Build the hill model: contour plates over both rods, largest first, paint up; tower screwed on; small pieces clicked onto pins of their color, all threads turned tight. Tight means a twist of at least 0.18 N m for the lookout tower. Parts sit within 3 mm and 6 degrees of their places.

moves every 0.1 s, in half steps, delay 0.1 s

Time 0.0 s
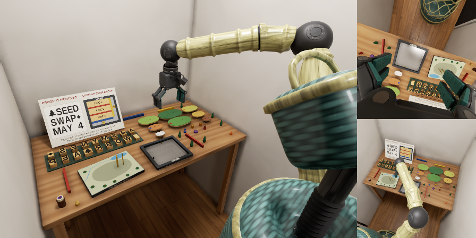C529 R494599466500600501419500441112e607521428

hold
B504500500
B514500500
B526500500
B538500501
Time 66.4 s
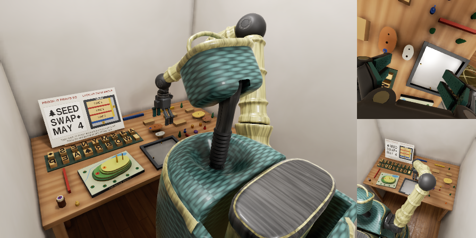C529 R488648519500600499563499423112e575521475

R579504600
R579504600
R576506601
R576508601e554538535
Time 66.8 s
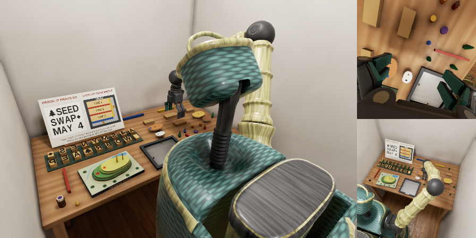C529 R505649541500600499563499422112e587527482

R577512599e552540534
R579516600e542540531
R576516601503498499500
R576514601
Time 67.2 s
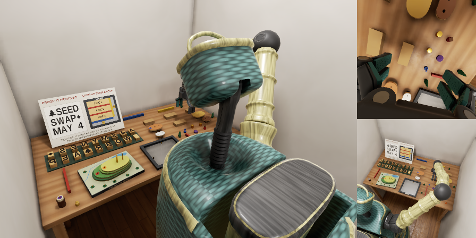C529 R522651563500600499564499423112e598537489

R579516600
R577516599
R573518594
R566518586
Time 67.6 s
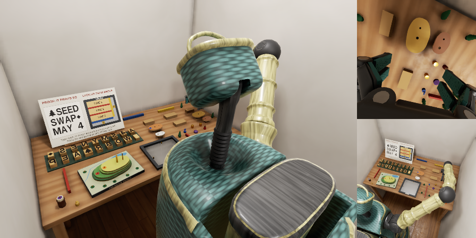C529 R538655584500600499564499423112e603547496

R552522566
R533526544
R516524521
R504516505
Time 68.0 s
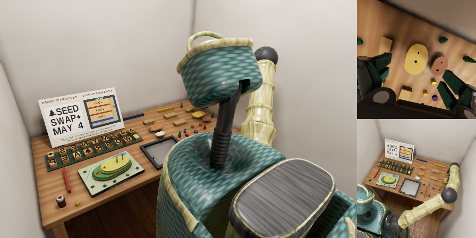C529 R546660594500600499564499423112e604553500

R498506499
R498502499
hold
hold
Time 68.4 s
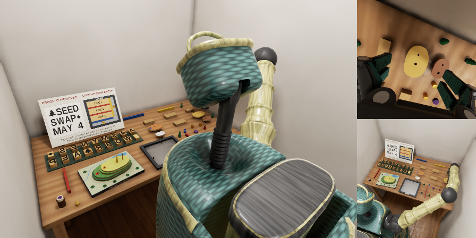C529 R547661594500600500564500423112e604554501

hold
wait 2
R499522497500500500470e505514507
R499544497
R501556498
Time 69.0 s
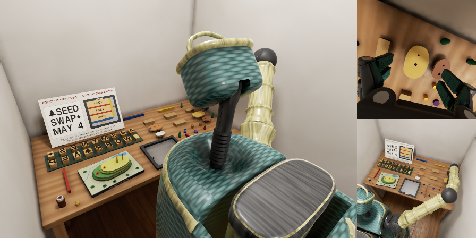C529 R547666594500600500564500423087e604556502

R498550499
R498538496
R499526497
R500512500
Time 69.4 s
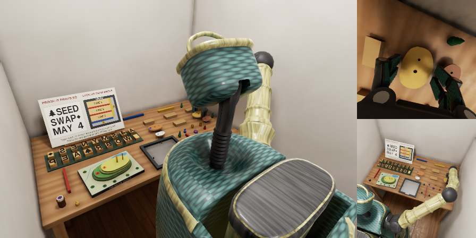C529 R547675594500600500564500423082e603559505

hold
hold
R499498497500500500477
hold
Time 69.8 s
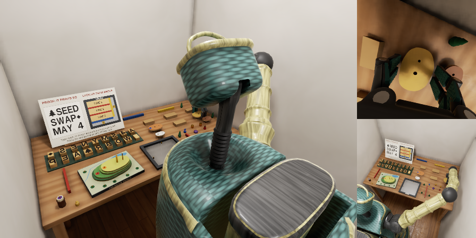C529 R547676594500600500564500423076e603560505

hold
hold
R498496499
R498484499
R498468499
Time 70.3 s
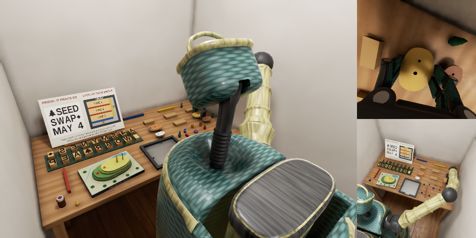C529 R547675594500600500564500423071e603559505

R498458499
R499456497
R501474498
R500490500
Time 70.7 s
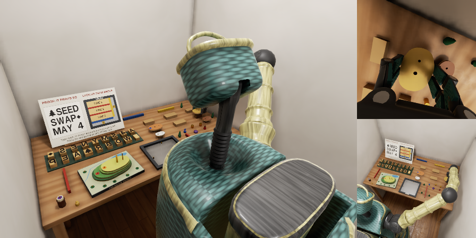C529 R547667594500600500564500423071e604556502

hold
hold
R479492472
R457486446
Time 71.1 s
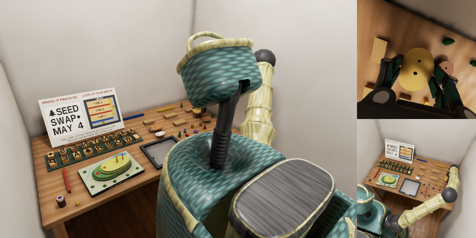C529 R545667592500600500564500423071e603555502

R442478424e491458474
R431476411
R425474405
R426476403
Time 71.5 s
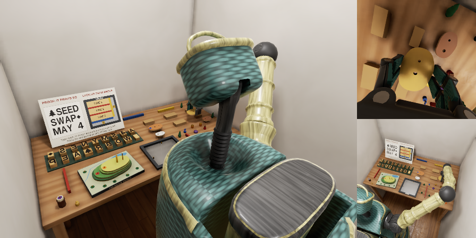C529 R531662574501600501564500423071e599544495

R424476402
R424476402e471458470
R424476402
R424476402
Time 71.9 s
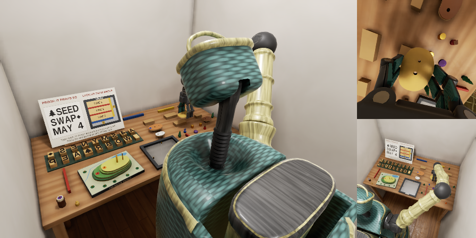C529 R515658553501600501564500423071e592534488

R424480402
R423484404
R423488404497498501500
R423488404
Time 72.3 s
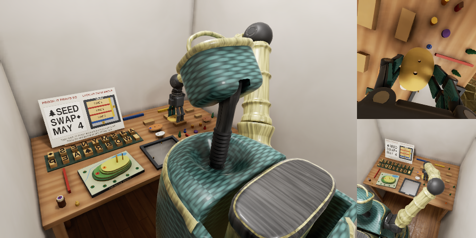C529 R499654532501600500564500423071e581525481

R424488402
R423488401e447474468
R423488401e445478467
R424490402e444478466
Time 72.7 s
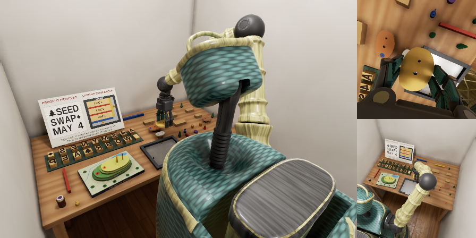C529 R482652511501600500564500423071e568519473

R424492402e441480467
R422492403e437482465
R422498403500498500500e433486464
R422500403e431490463
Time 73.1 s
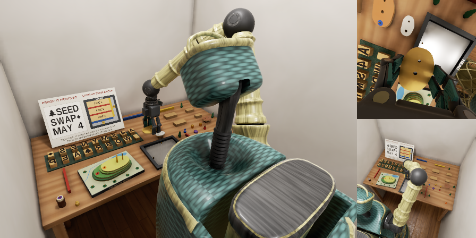C529 R466651490501600501565500424071e553515464

R423502401e430492461
R421502400e431494459
R422502403e431496459
R423502404e431500459
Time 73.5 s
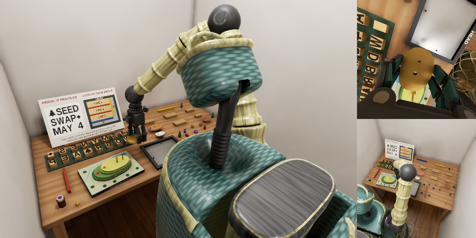C529 R452652471501600501565500424071e541513456

R426506408e433502460
R431508415e437506462
R445514435e448508471
R463518456
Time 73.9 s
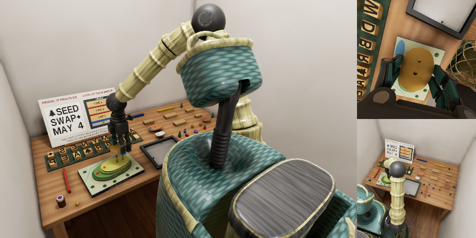C529 R436654451501600501565500424071e523514445

R482518479
R495512493
R500508500
R500504500
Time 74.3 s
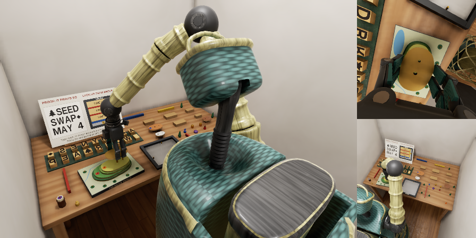C529 R434657448501600500565500424071e520515444

hold
hold
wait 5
R500502500
R503504499
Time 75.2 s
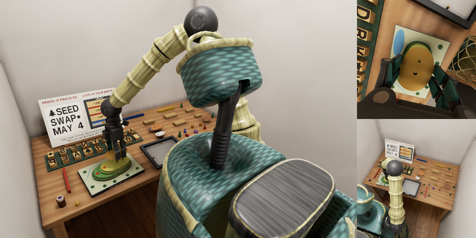C529 R434657448500600500565500424071e520515444

R503506499
R500508500
R500508500
R500508500
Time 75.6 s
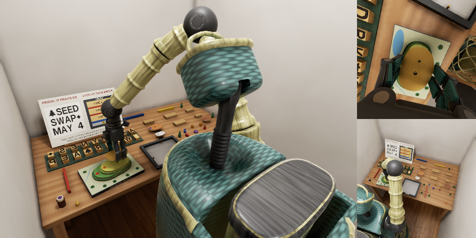C529 R434659448500600500565500424071e519516444

R500506500
R500506500
R500506500
hold
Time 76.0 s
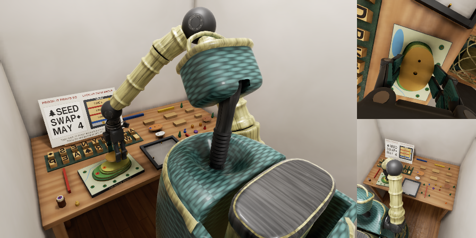C529 R434660448501600500565500424071e518517445

hold
hold
R501520498
R501540498
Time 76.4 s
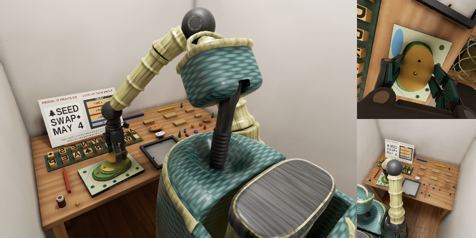C529 R434662448500600500565500424071e517517445

R500542500
R500530500
R501516498
hold
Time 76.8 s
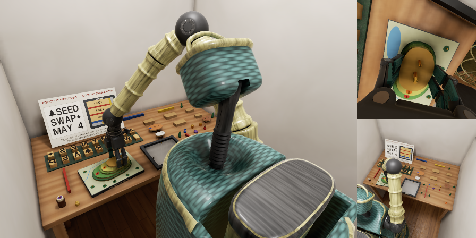C529 R434669448500600500565500424071e512520445

hold
R500500500500500500513
hold
hold
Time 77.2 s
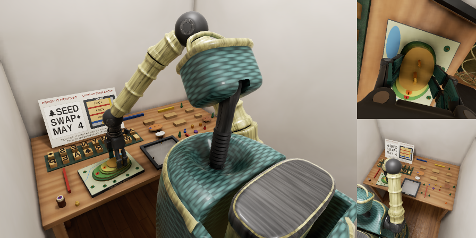C529 R434669448500600500565500424083e512520445

hold
R500494500
R501466503
R504434514500500500523
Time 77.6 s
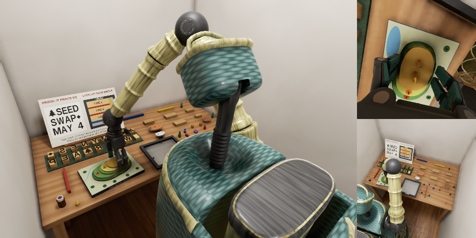C529 R434667448500600500565500424085e514519445

R518424545
R533434580500502500500
R541460606
R547480616498504499500
